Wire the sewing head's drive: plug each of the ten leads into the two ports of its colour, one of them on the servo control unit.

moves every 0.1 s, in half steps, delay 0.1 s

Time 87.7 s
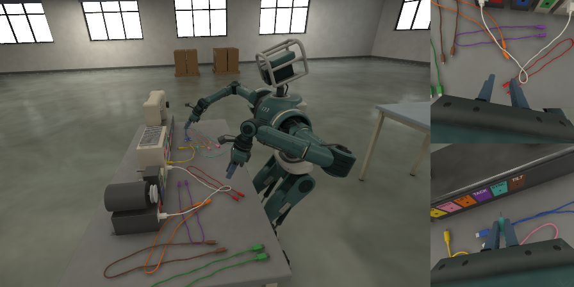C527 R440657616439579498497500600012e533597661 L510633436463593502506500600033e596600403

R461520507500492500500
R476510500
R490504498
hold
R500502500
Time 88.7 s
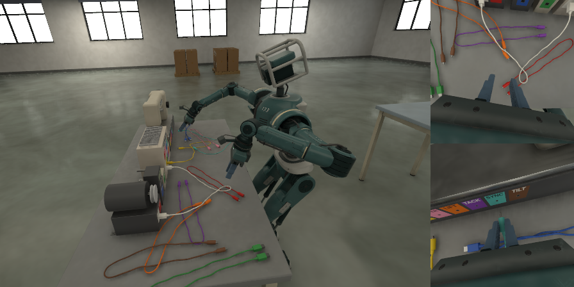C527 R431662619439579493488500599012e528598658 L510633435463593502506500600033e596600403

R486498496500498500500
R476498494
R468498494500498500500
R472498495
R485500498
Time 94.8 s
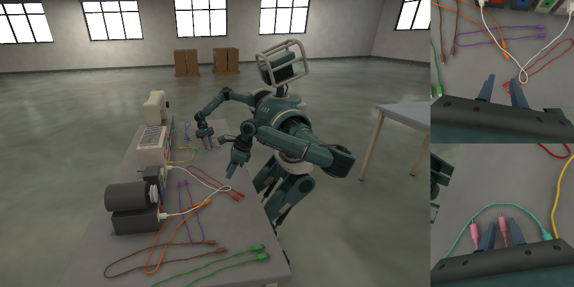C527 R486671564527579445410500455028e517604649 L510633435463593502506500600033e596601403

hold
hold
hold
hold
R500498500
R500492500
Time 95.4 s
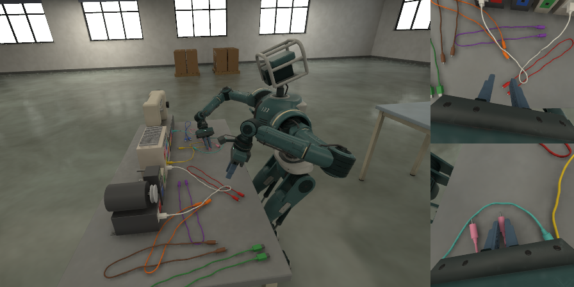C527 R486671564527579445410500455012e517604649 L510633435463593502506500600033e596601403

R497480500500502500500
R490456504500512500500
R480436507500526500500
R464436513500544500500
R451446517499558498500
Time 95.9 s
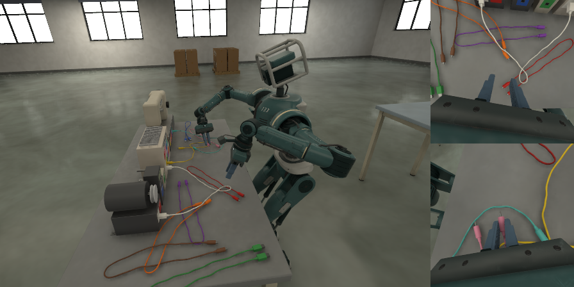C527 R482661565519579442405500469012e521600653 L510633435463593502506500600033e596601403

R442460519499566498500e534476523
R441474520500570500500
R439484522500572500500
R440490523500574500500
R440496523500574500500
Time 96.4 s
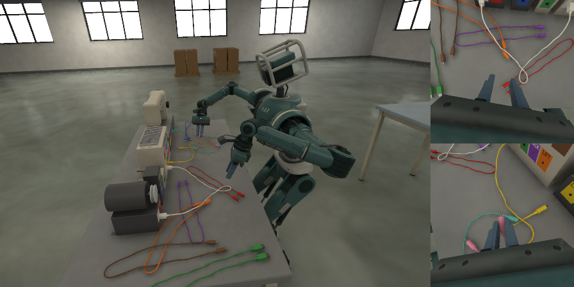C527 R468653570484579441403500526012e527596657 L510633435463593502506500600033e595601403

R440500523500574500500
R442506525500574500500
R440510526500572500500
R439518527500572500500
R439524524500568500500e452492457
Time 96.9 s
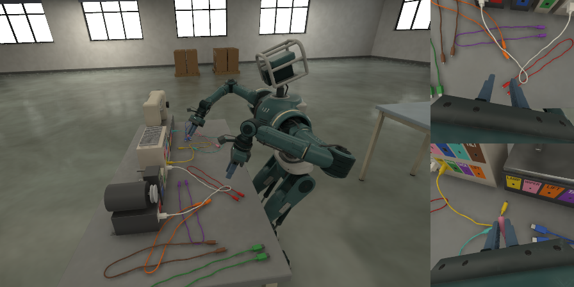C527 R450654577448579468447500585012e522592652 L510633435463593502506500600033e595601403

R439528519498558501500
R442530513498546501500
R453526507500530500500
R463518500500514500500
R476510500
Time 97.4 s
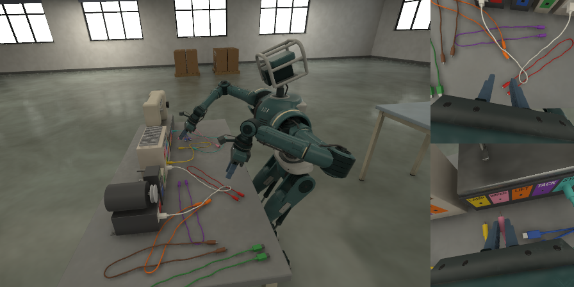C527 R436661581439579492486500599012e512592643 L510633435463593502506500600033e595601403

R490504501
R497500500
hold
hold
hold
R489500499
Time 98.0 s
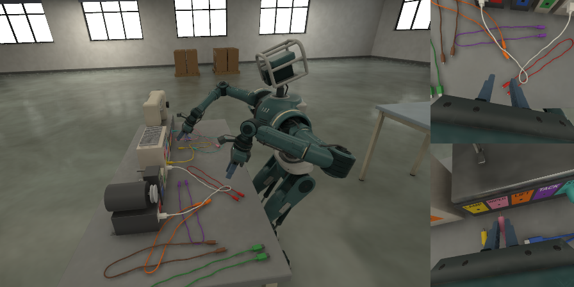C527 R433662581439579493488500599012e510593641 L510633435463593502506500600033e596601403

R479498497
R479500497500498500500
R486500499
R489500499
R489500499e492492488
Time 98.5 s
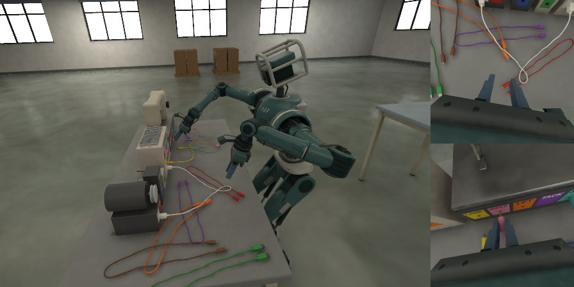C527 R429662580439579492487500599012e508594639 L510633435463593502506500600033e596601403

R486500496e492494488
R483500496
R480500496
R480500496
R475500496
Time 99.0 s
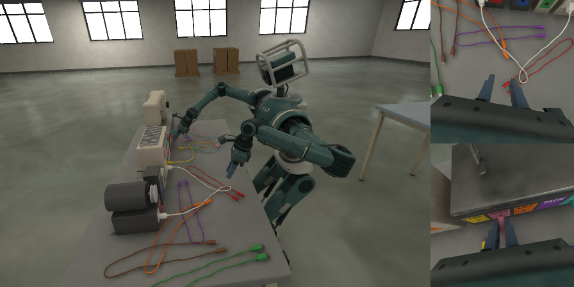C527 R426662580440580493487500599012e507593637 L510632436462593502506500600033e596601403

R472500495
hold
R480500496
R492500497
R500500497
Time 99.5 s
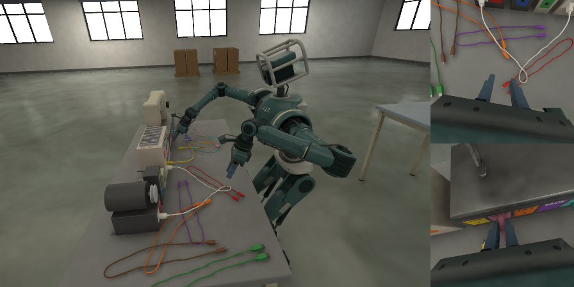C527 R425662580441580493487499599012e506593636 L510632436462593502506500600033e596601403

R503500497
hold
hold
R502500496500500500517
hold
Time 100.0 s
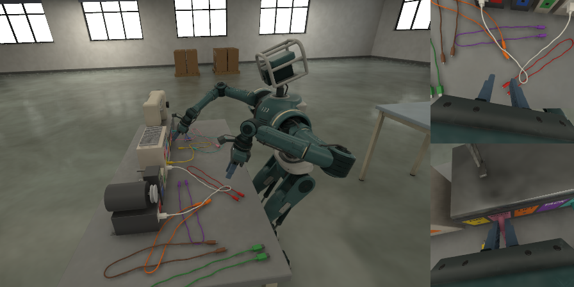C527 R425662580439579493487499599012e507593637 L510633435463593502506500600033e596601403

hold
R501500502
R501498502
R507490502
R518480500
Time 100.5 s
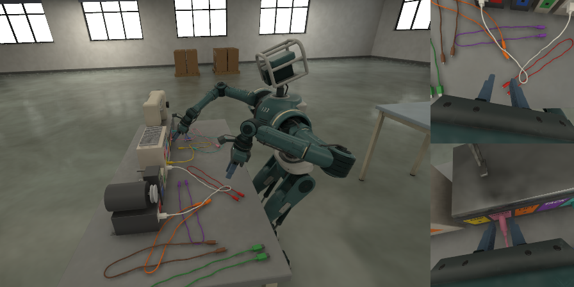C527 R426662580439579493487499599029e507593637 L510633435463593502506500600033e596601403

R548468487
R578462471e523476523
R594480455e512476508
R591506446
R556532458
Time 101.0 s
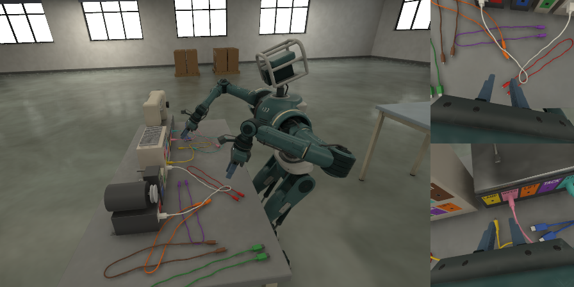C527 R446656571439579493487499599029e510589640 L510633435463593502506500600033e596601403

R520546477499498498500
R502536493
R499516498
R499506498
hold
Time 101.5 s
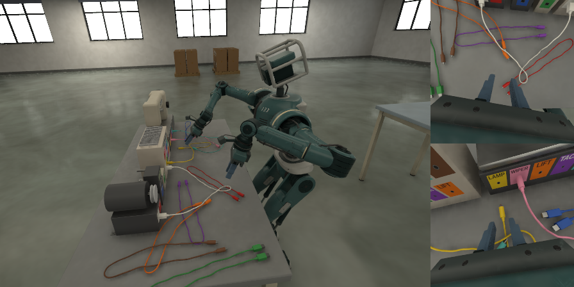C527 R448663568439579492487500599029e508592638 L510633435463593502506500600033e596601403

hold
hold
R490502501
R477506499500502500500
R466516495
R461524495500502500500e482510476
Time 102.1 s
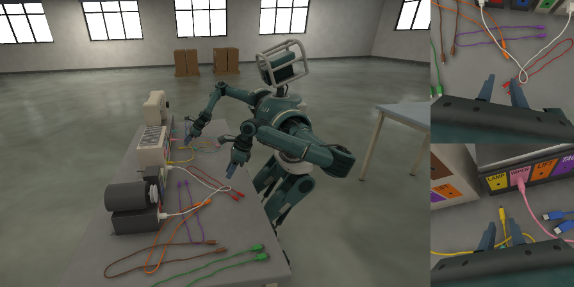C527 R446664568439579492487500599029e507593637 L510633435463593502506500600033e596601403

R468532497e484510479
R480532499
R492524499
R497512500
hold
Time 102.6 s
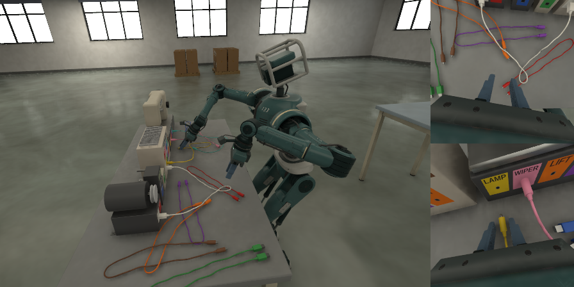C527 R439671567439579493488500599029e504596632 L510633435463593502506500600033e596600403

hold
R501500502500500500471
hold
hold
hold
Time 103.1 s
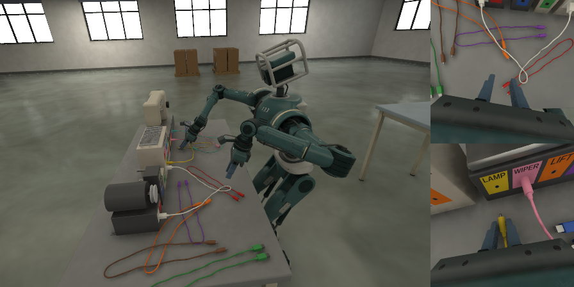C527 R439672567439579493488500599014e504596632 L510633435463593502506500600033e596600403

R500498500
R500488500
R500470500
R504442505
R504428510e519462518
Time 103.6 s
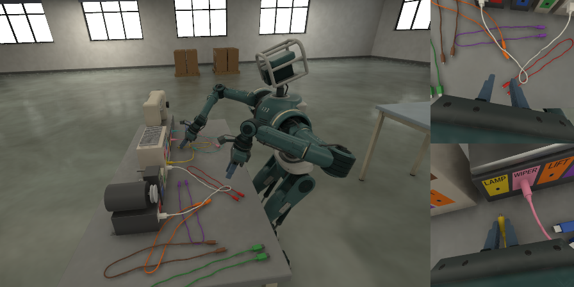C527 R439667567439579493488500599012e505593634 L510633435463593502506500600033e596601403

R484462506e504476499
R462506502
R466520498
R483510499
R494500500
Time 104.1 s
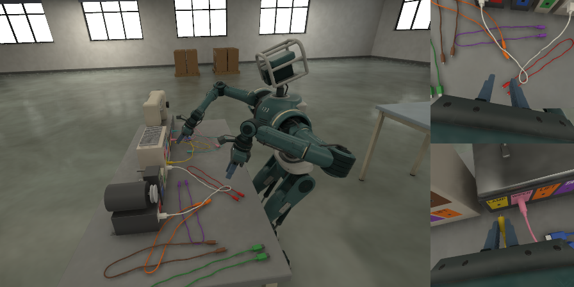C527 R434662568439579493488500599012e504591633 L510633435463593502506500600033e596600403

R497500500
hold
hold
hold
hold
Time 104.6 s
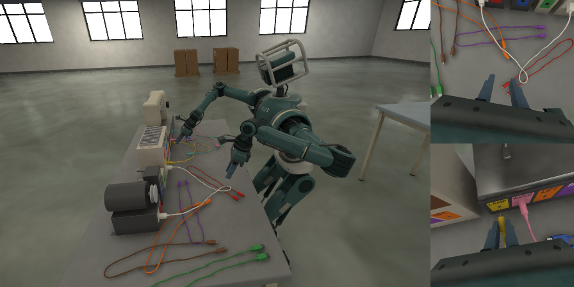C527 R433662568439579493488500599012e504592632 L510633435463593502506500600033e596600403

hold
hold
R489500499500498500500
R480500499
R482500497502498499500
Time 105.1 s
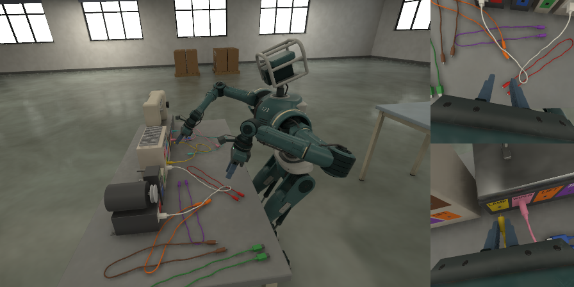C527 R432662568439579492487500599012e504592632 L510633435463593502506500600033e596600403

R487500498
R489498499
R489500499
R486500499
R480500499
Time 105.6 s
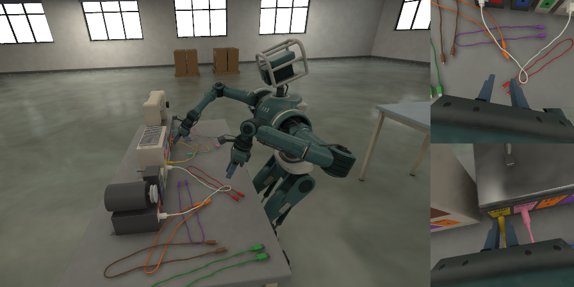C527 R428662568440580492487499599012e503592629 L510632435463593502506500600033e596600403

R476500497
R473500497
R473500497
R482500497
R492500499
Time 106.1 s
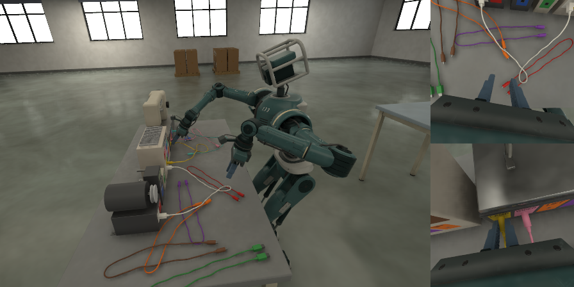C527 R427662568441580493487499599012e502593628 L510632436462593502506500600033e596600403

R501500502
R503500500
R503498500
hold
hold
R503498500500500500517
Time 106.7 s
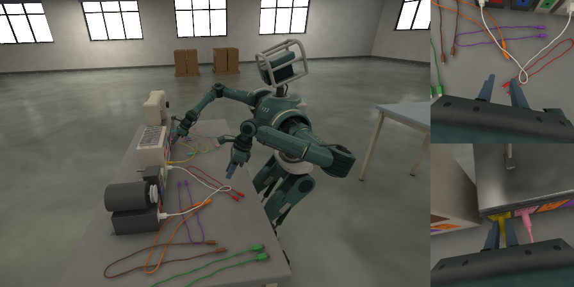C527 R427662568440579492487499599012e502593629 L510633435463593502506500600033e596600403

hold
hold
R500500500
hold
hold
R503496500 L497502500500500500496
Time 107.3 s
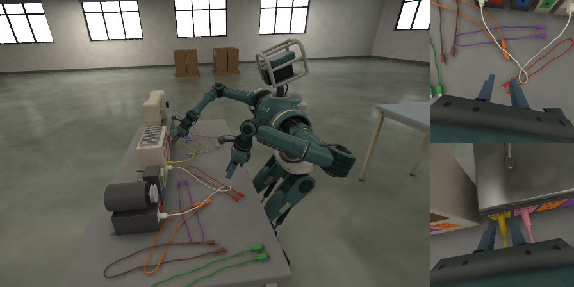C527 R427662568440579492487499599029e502593629 L510633435463593502506500600033e596600403

R508490501 L489506499
R524474509e516476518 L473516497501510502500
R547454523500498497500 L458526494500528503500
R568444544500496494500 L454530496500548506500
R582448563502494490500 L456528499502566509500
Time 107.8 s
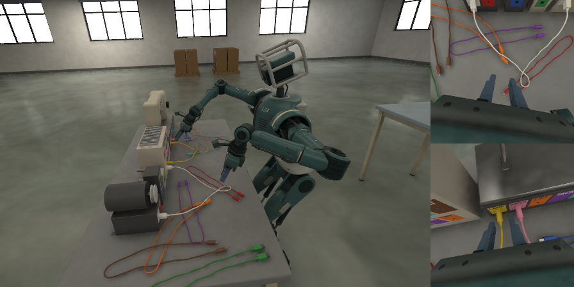C527 R437653573441580492485499599029e509587638 L501638435462592510526500596029e590603402

R591458577502492487500 L463526500505576509500
R595462581502492485500 L467522499505580509500
R595466584503492482500e596508576 L470522500505582509500
R595468584504490480500 L473522500507582508500
R595468584504490483500 L475520498508582506500
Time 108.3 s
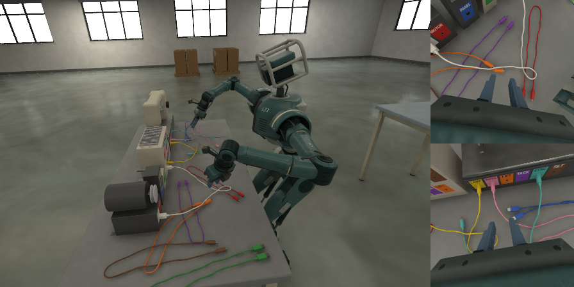C527 R460643593452587490479500598029e529588656 L493643435473588538581500559029e583607401

R595470584504492483500 L475520498510584505500e410532513
R590472578504492486500 L475520498510582502500e404526521
R579474569504494489500 L473520497510582502500e395526532
R564478558503496492500 L473524494510580499500
R547486544 L472526495509578498500e386504552
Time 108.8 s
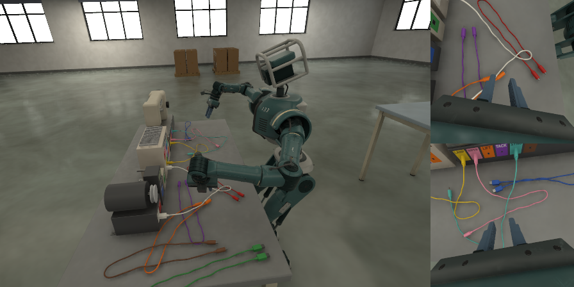C527 R483634613462592489472500596029e555602669 L486648434509583555599500484029e558615406

R529492527 L475528496506572498500e396482554
R515496514500500497500 L478532496506562498500e413466555
R507498508 L485536495503546497500e435468547
L493536498500528500500e461488529
L498532501500514500500
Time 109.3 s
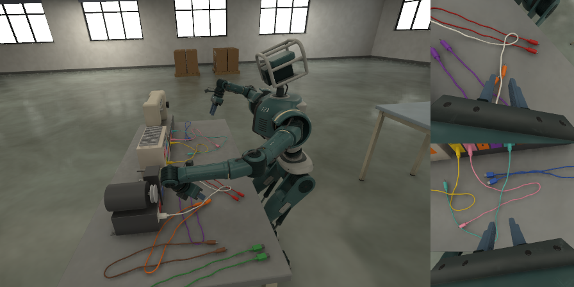C527 R489633618464593489471500596029e562609670 L480657433541579546575500434029e532611421

L501522502
L503512500
hold
hold
hold
L505502506
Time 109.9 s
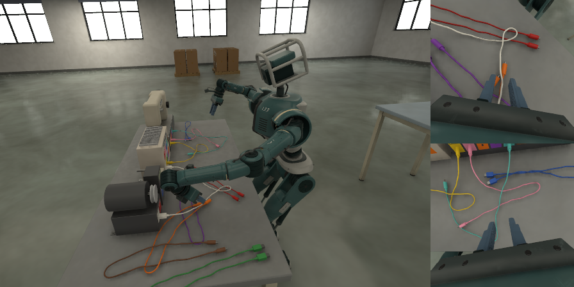C527 R489633619464593489471500596029e562609670 L480661433543579545573500431029e530612422

L515504514
L528510523
L534518529
L528526523
L516530512
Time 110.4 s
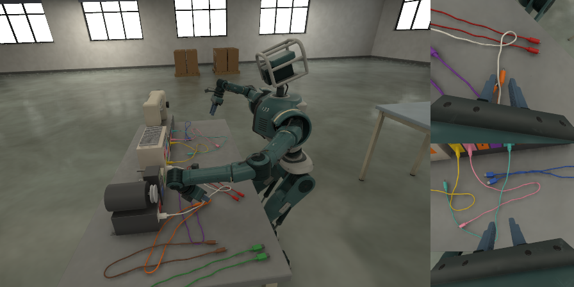C527 R489633618464593489471500596029e562609670 L486663438543579544573499431029e537614417

L508524506
L501514502
hold
hold
hold
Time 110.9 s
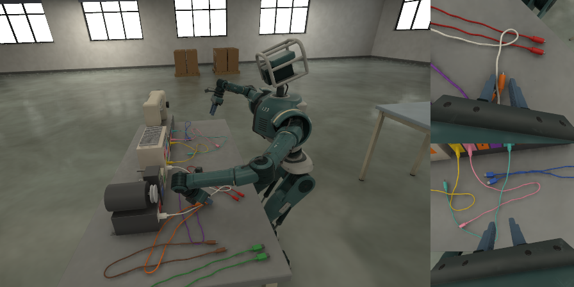C527 R489633619464593489471500596029e562609670 L488669440543579545573500431029e539616416

L500500500500500500471
hold
hold
hold
hold
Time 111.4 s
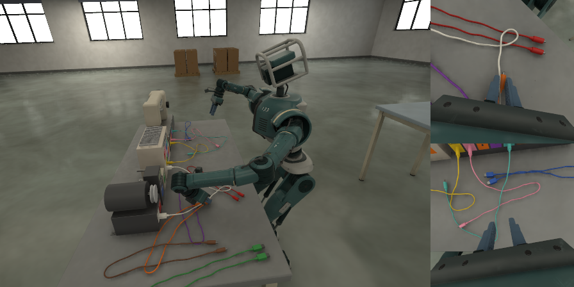C527 R489633618464593489471500596029e562609670 L488669440543579545573500431013e539616416

hold
hold
hold
hold
hold
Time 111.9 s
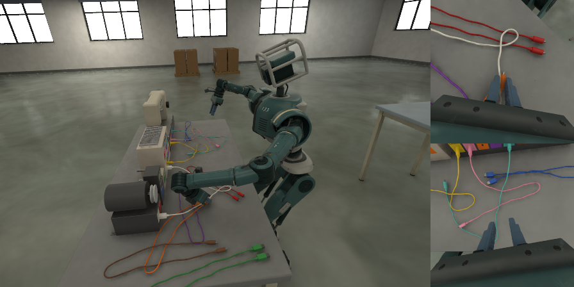C527 R489633619464593489471500596029e562609670 L488669440543579545573500431013e539616416

hold
L500490500
L498478504
L489458523500492500500
L482442546500482500500
L472442568500468500500
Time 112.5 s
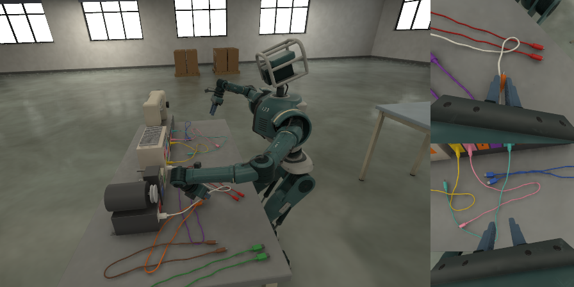C527 R489633618464593489471500596029e562609670 L486662443541579546576500434013e539614416

L463452586501454502500
L462464593503448500500e508488493
L468470603504446499500
R504500505 L473474614507444499500
L479476628510446499500
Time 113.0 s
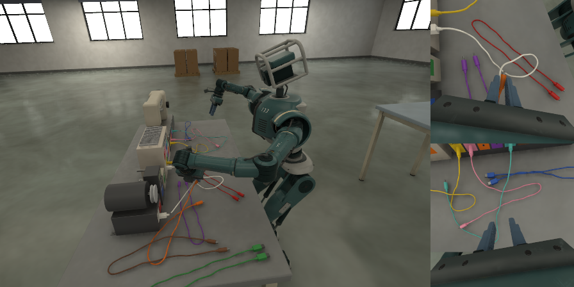C527 R488633617465593490471500596029e561609670 L474653459512582556598500479013e541610414

L493478640513448497500
L511492504498508501500 B500500500
L528496489
hold
hold
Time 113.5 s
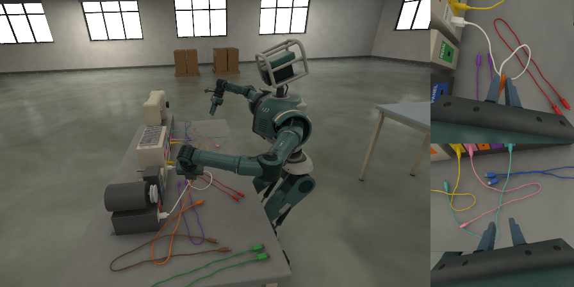C527 R489633618464593489471500596029e561609670 L470652459499585552600503497013e544609412

hold
L511494533
L508496530
L508496527
L508496527
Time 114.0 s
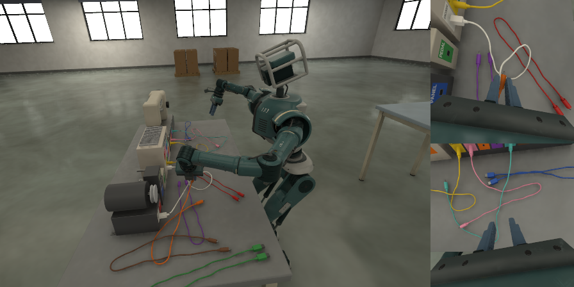C527 R488633617465593490471500596029e561609670 L470652459500585553600502497013e544609412

L507496526
L506496524
L507496523506506498500
L506498522
L506498522
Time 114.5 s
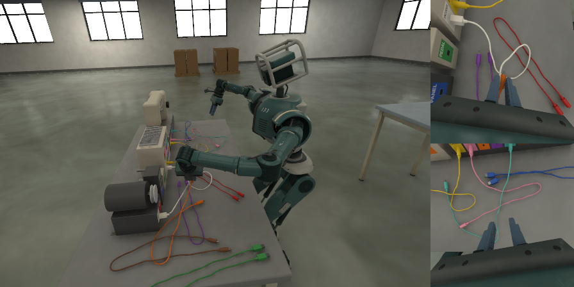C527 R488633618464593490471500596029e561609670 L470652458500585553600502496013e543610412

L506498522
hold
L507496517
L509498511507504499500
L516502494510502499500
L524508473510500499500
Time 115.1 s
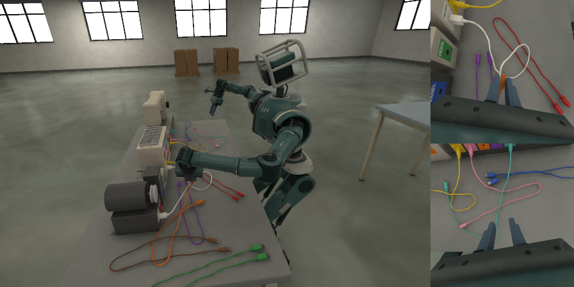C527 R488633618464593489471500596029e561609670 L471652457501583555600502496013e543610412

L531514451510500499500
L536520431510498499500
L539524423510496499500
L539526423507496499500
L540528425504496499500
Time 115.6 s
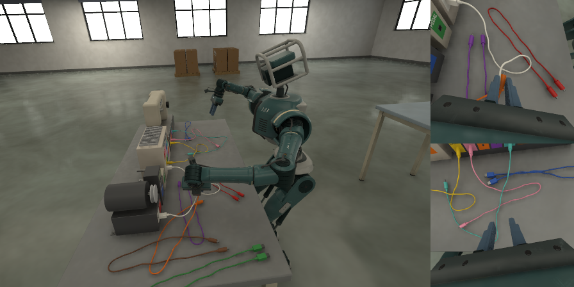C527 R489633618464593489471500596029e561609670 L480657441500578563600502498013e554612407

L540530427
L537532436503498500500
L532532445
L525530459500498500500
L517526474
